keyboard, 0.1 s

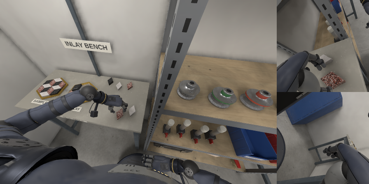R 87 733 48, -27 88 40, -96 -20 -19, 96, tips 15 -12 123, 21 106 124, 4 106 125, -13 107 122, -28 104 102. L -122 562 295, 2 100 1, -97 2 -22, 49, tips 15 -15 124, 24 -79 126, 7 -79 126, -10 -41 66, -21 -39 59. Base. Camera 1441, 0 79 62, 100 0 0

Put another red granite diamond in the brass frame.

L> f6 x1
